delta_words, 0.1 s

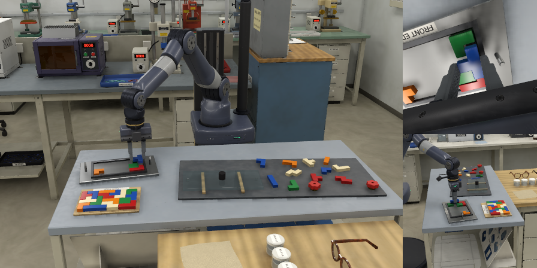R -241 666 1405, 1 100 -1, 97 0 23, 35. Base. Camera 716, 0 38 92, 100 0 0

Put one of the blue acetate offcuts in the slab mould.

R down 5 tipaway 0 close 5 B500500500
